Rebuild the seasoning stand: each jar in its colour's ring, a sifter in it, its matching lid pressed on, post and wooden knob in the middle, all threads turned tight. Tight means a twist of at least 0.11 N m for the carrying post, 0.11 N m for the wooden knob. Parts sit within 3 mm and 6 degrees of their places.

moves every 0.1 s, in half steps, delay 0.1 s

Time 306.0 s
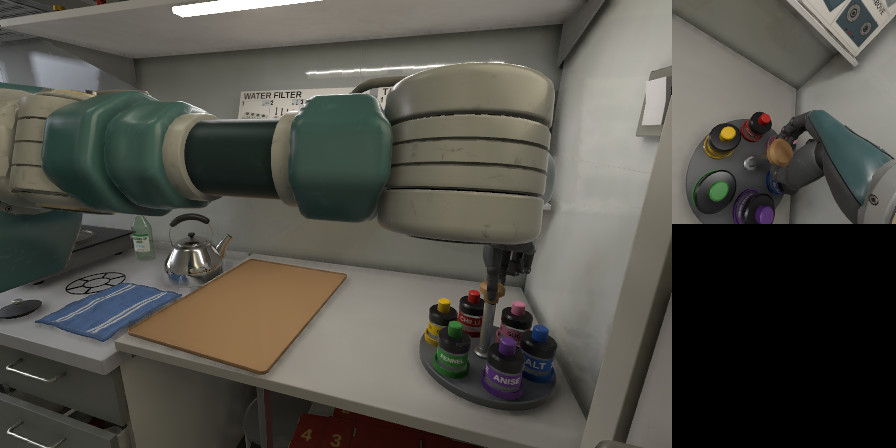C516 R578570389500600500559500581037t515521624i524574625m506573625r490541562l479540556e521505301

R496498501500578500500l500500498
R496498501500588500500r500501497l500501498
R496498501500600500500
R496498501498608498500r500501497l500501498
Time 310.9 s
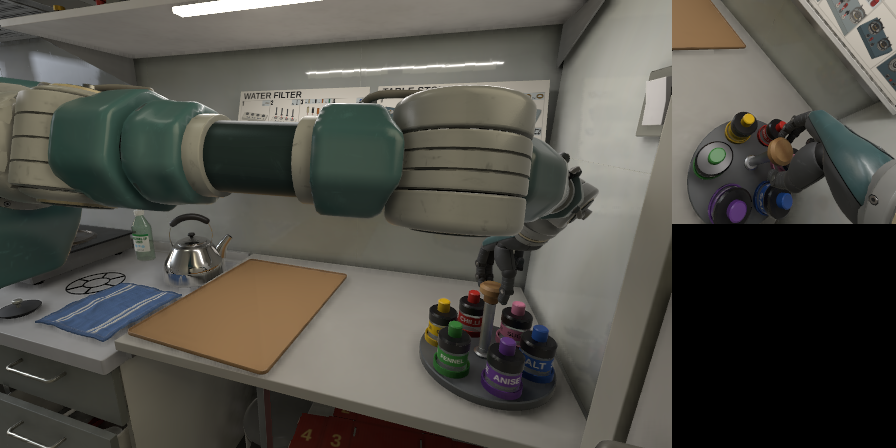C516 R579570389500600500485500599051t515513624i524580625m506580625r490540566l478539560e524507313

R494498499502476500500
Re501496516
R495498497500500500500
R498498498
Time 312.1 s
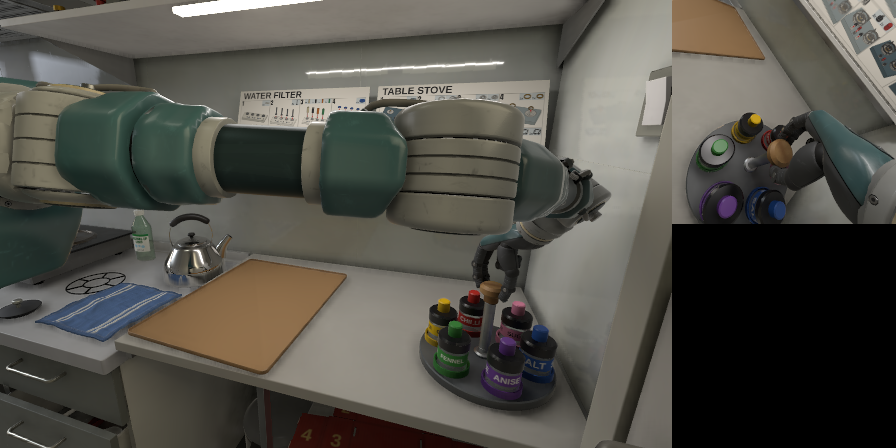C516 R578570389499600500481500598040t515519624i524574626m506573626r490540566l478539560e525507315

R497498496500546498500t501507499i500496499m500497499r500500499l501501499
R497498496498564498500t501514498i499493499m500494498r500500497l501500497
R495498497498576500500t502517497i499491498m500492497l501500497
R495498497500578500500t502515497r500500497l501500497
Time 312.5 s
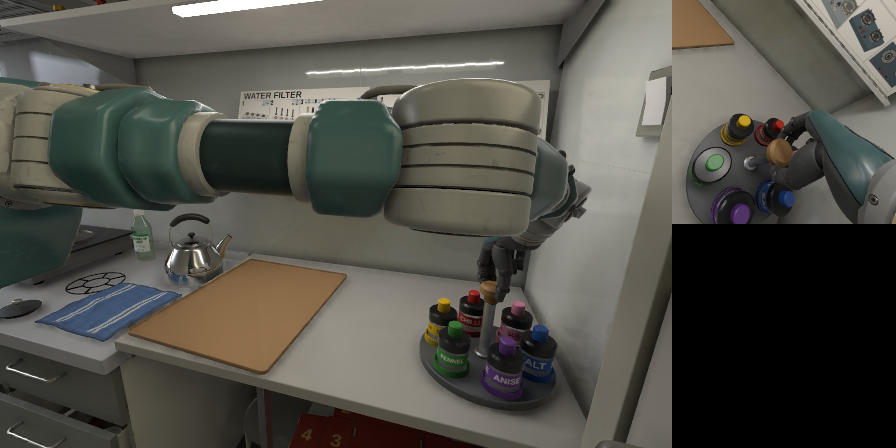C516 R579570389500600499523501597037t515521624i524574625m506573625r490540563l479539557e522505305

R496498499502576500500t502516497i499489498m500490497r500500497l501500497e493496475
R494498499500574498500r500500497
R494498499500574500500r500500497l500500498
R496498501500576500500
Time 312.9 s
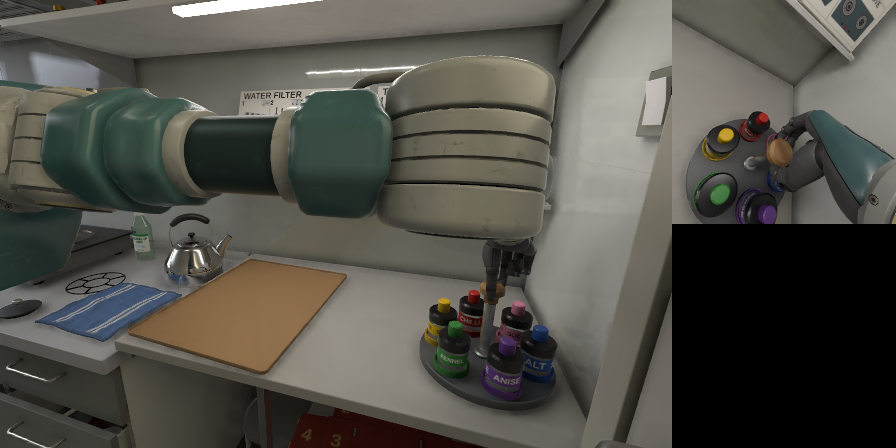C516 R578570389500600500568500573037t515521624i524573625m506572625r490540560l479539554e521504301

R496498499500582500500r500501497l500501498
R496498501500592498500
R496498501500604498500
R496498501500610498500t503517496m500492498r499501499l500501499e520518575
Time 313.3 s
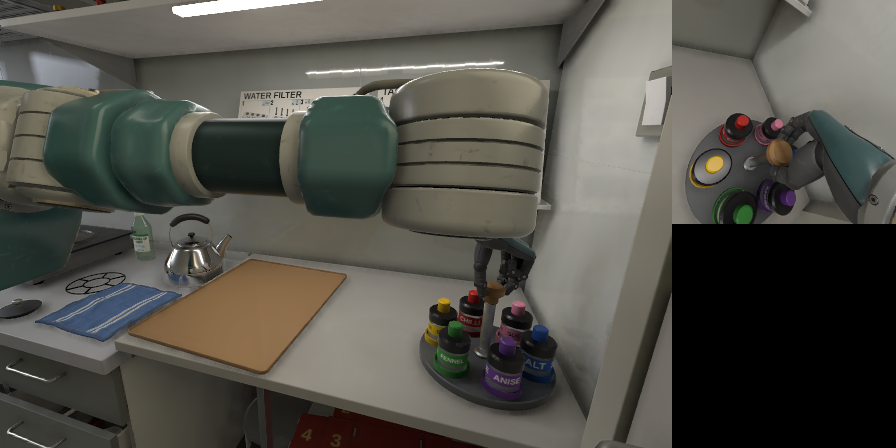C516 R578570389500600500598500520037t515521624i524573625m506572625r491540557l479540552e523506307

R496498501498612500500
R496498501498610500500
R496498501498610500500r500502499l500501499e510514604
R498498500500610498500
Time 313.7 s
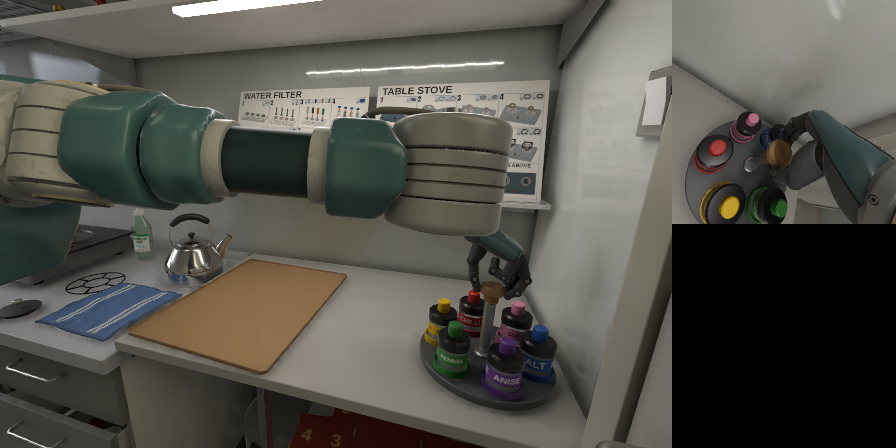C516 R578570389500600500590500456037t515520624i524572625m506571625r490541557l478541551e525509320

R498496500498610498500
R498498498498612500500
R498498498500608500500
R496498499500594500500
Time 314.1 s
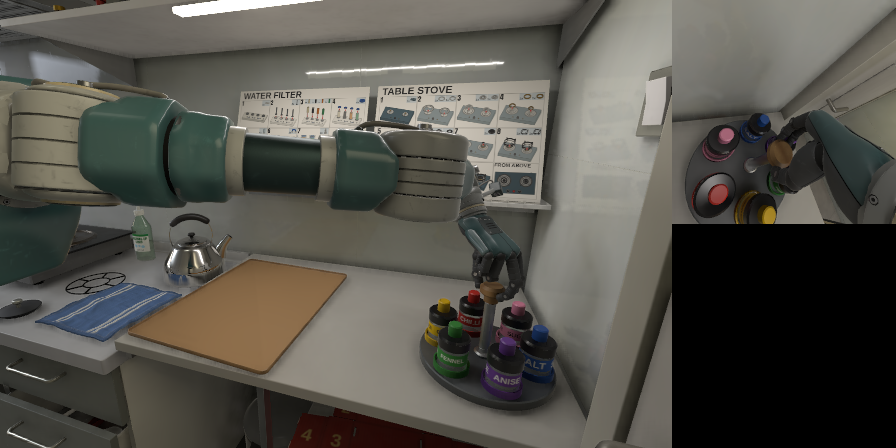C516 R578570389500600500535500406037t513520624i524572625m506572625r490543556l478542551e525512340

R496498499500578500500t507518496
R496500499500568502500
R496500499500546500500
hold
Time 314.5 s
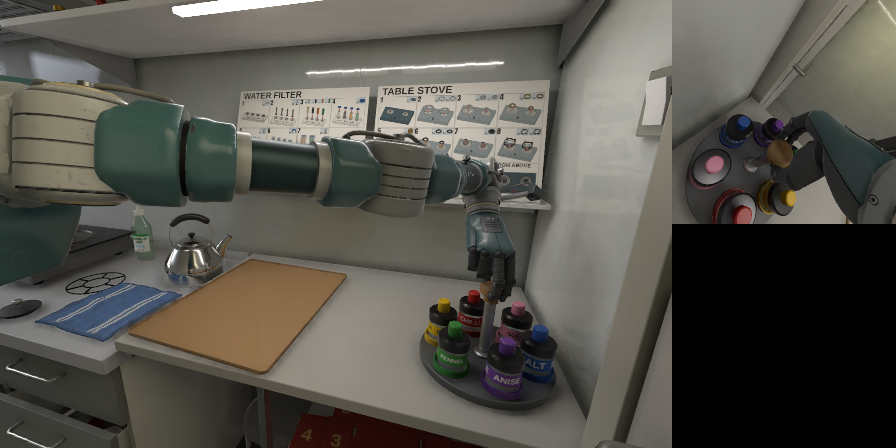C516 R578570390500600500483500401037t514520624i524572625m506572625r490543556l478542551e521514358

hold
hold
R495498497500500500500
hold
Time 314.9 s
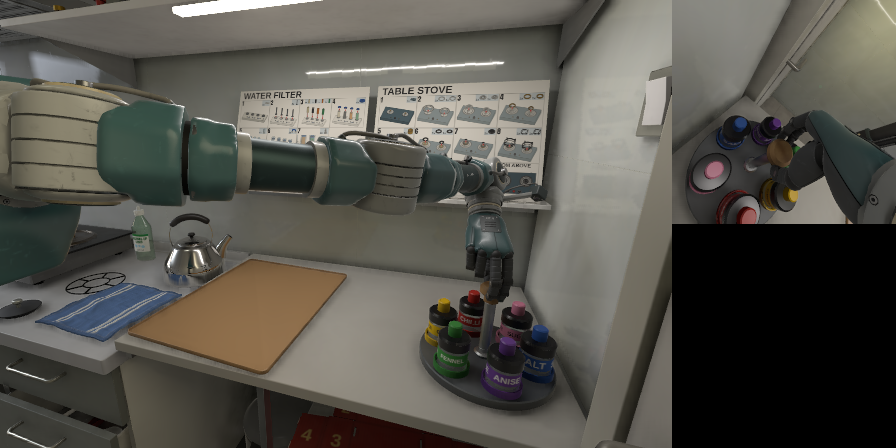C516 R578570390501600499479499402037t515521624i524573625m506572625r490543556l478542551e520514362

hold
hold
R497498496502498502500t504511498i499493499m500494498
R499500496502492502500t501503500i500498500m500499500
R499500496502478502500t500499500i500501500m500501500
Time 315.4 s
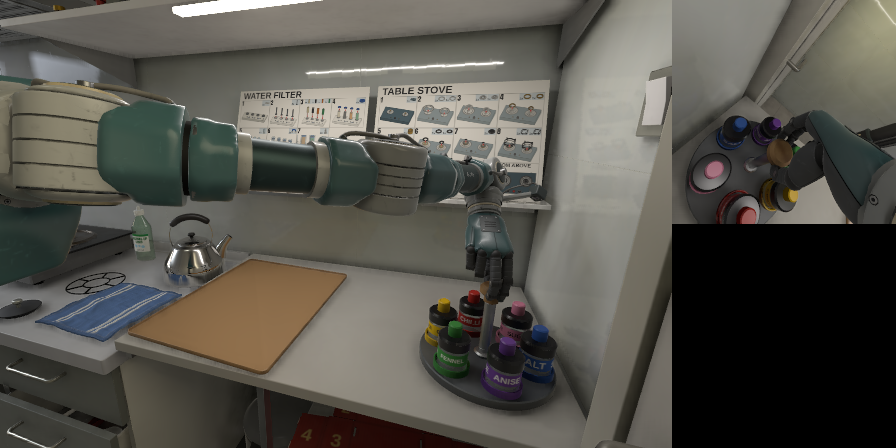C516 R578570390501600500481500402038t514520624i524573626m505572626r490543556l478542551e520514360

R497500496500460502500t500499500i500501500m500501500e515490456
R497500496500436502500t501498500i500502500m500501500
R495498497500414502500t501498500i500503500m500502500
R493496497500400502500t500495500i500506500m500507500r500499502l500499501
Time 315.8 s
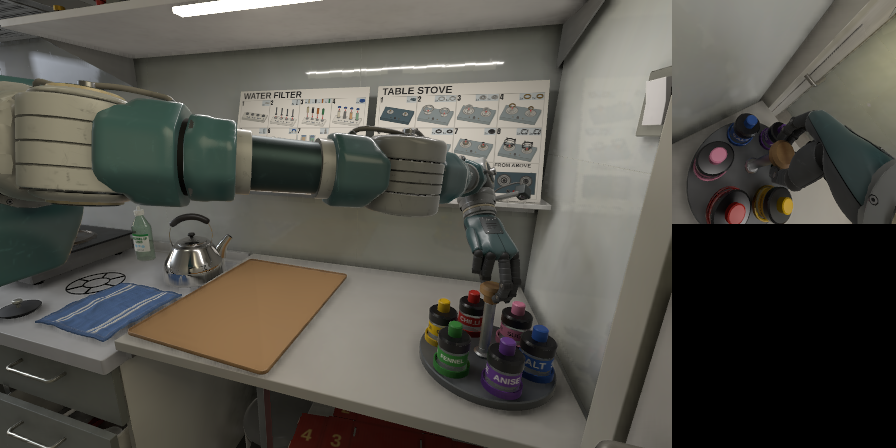C516 R579571389501600500521500402043t515517624i524576626m505575626r490543556l478542551e524512347

R493496497500394502500t500494500m501506500r500497503l501498505
R494498499500390502500t500496500r500498506l500499504
R496500499500390500500t500499500m501500499r500499504l501498504
R496500499500390500500t500501500l500499504
